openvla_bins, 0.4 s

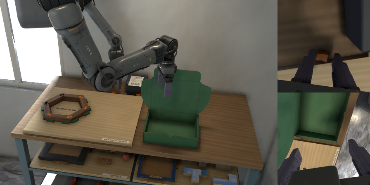R 115 -22 1440, -3 85 53, 21 52 -83, 94. L -135 -33 1867, -3 85 52, 87 28 -41, 35. Base. Camera 1007, 3 -85 -53

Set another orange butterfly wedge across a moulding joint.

128 128 128 128 128 128 255 126 143 138 128 128 128 95 128 128 128
